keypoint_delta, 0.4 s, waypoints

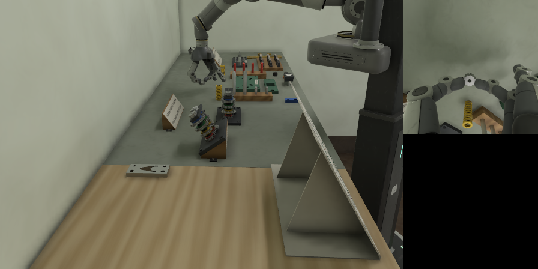R -9 492 1857, -1 100 0, 81 1 59, 18, tips 0 -24 159, 30 100 175, 0 18 160, -30 108 170. Base. Camera 552, -1 38 92, 100 3 0

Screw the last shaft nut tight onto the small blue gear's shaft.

R516479442519500504485500496t500513493i500499500m500480489r500500500 B500500500
